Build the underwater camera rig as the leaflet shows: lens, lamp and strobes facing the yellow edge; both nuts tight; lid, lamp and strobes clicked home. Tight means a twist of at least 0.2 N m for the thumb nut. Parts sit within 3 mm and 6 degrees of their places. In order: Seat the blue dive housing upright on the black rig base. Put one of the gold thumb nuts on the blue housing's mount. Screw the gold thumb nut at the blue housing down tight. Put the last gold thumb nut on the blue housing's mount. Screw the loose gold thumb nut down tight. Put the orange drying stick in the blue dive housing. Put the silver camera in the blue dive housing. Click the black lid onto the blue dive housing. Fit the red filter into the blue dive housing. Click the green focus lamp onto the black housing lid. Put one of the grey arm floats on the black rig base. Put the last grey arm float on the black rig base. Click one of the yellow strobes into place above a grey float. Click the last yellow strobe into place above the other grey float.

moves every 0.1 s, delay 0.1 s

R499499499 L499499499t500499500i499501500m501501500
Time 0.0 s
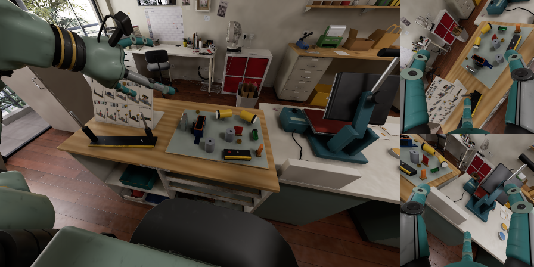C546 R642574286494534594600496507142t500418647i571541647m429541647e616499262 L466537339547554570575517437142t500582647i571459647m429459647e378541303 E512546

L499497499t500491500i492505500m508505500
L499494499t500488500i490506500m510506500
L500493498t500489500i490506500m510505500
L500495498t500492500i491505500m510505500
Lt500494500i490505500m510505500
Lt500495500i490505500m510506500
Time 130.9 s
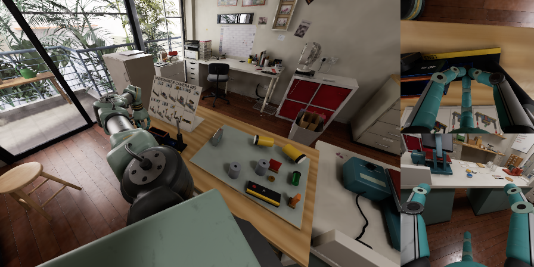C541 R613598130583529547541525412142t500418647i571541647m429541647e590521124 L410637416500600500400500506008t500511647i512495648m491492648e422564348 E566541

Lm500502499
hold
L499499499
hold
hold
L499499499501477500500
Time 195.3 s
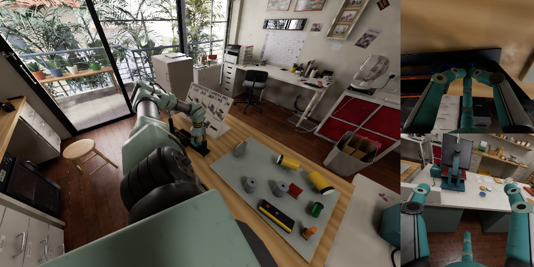C541 R612597130583529547541525412142t500418647i571541647m429541647e589520125 L495654401500600500596500471006t500512647i509494647m490495647e449556366 E566541

L499496499500437500500t500499499i501500500m500499500
L498497499500429500500m501501499
L499498499500426501500i499500499
L499499499501429501500
L500504499500448500500
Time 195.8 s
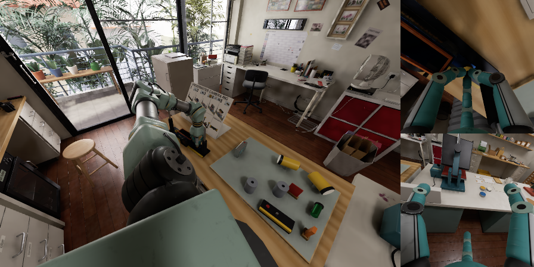C541 R612597130583529547541525412142t500418647i571541647m429541647e589520125 L495653401500600500584500554006t500510646i510495647m490494647e448556365 E566541

L500508499501475500500
L499508499500513500500
L499505499500544500500
L499505499499564500500
L499505500499573500500t500501501
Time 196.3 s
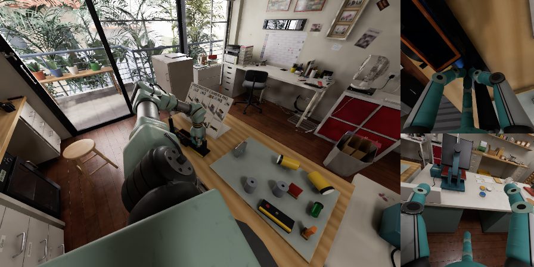C541 R612598130583529547541526412142t500418647i571541647m429541647e589520126 L495654401500600501580500560005t500510646i509495646m490495646e449557366 E566541

L499505500499575500500i500499501
L499504499499572500500
L499500499500553500500i501499501m501499501
L499496499t500502501
L499495499500512500500m501498501
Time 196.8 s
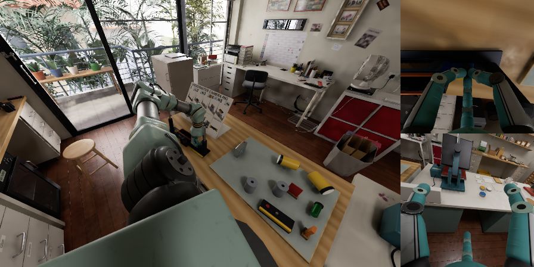C541 R612597130583529547541525412142t500418647i571541647m429541647e589520125 L495654401500600501596500474005t500510646i509494647m490495646e449557366 E566541

hold
Li500501500m500500499
L499497499500501500500t500499500
hold
Lm499500500
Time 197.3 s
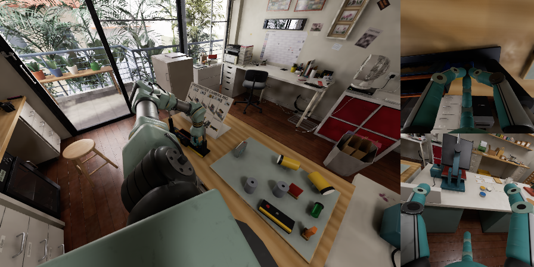C541 R612597130583529547541525412142t500418647i571541647m429541647e589520125 L495653401500600500595500468006t500511647i510495647m491494646e448556365 E566541

hold
L499499499500487500500
L499499499500465500500
L499499499500444500500
L500499499500431500500
L500499499501427500500
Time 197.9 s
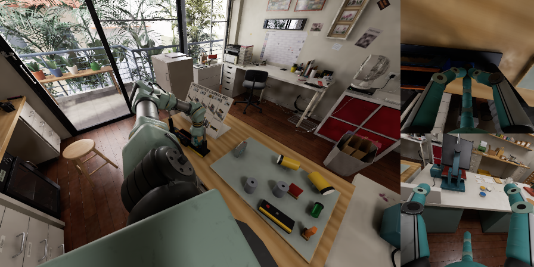C541 R612597130583529547541525412142t500418647i571541647m429541647e589520125 L495653401500600500600500496006t500511647i509495647m491494646e448556365 E566541

L499499499501426500500
L499502499501438500500
L499506500500460500500
L500508500500494500500
L500506499500529500500
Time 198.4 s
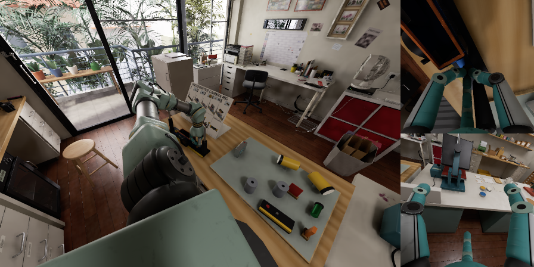C541 R612597130583529547541525412142t500418647i571541647m429541647e589520125 L495654401499600500564500577006t500511647i509495647m491494646e449556365 E566541

L499505499500556500500t500501500
L499505498499570500500t500502500
L499505498499575500500i501500500
L499505498499576500500i502500500
L499502499499564500500
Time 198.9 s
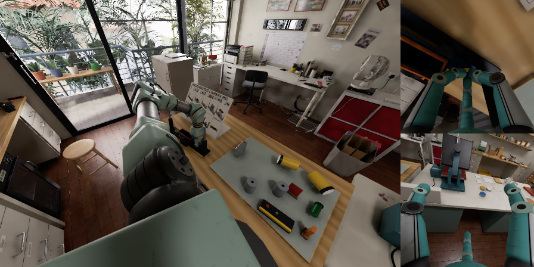C541 R612598130583529547541526412142t500418647i571541647m429541647e589520125 L495654402500600501597500524005t500511646i508495646m490495646e449557366 E566541

L499497499499541501500i502500501
L499495499499507501500t500502501m500500501
L499495499500472500500
L499496499501446500500t500500501
L499497499501432500500t500499500i499500500
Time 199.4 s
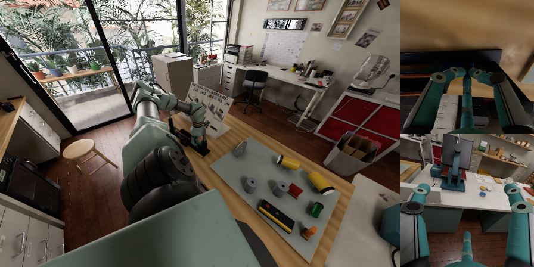C541 R612597130583529547541525412142t500418647i571541647m429541647e589520125 L495654401500600500598500480007t500512647i510494647m490494647e449556365 E566541

L499498499500427500500
L499498499500426500500
L499501499500438500500
L500506499501460500500
L500508499500494500500
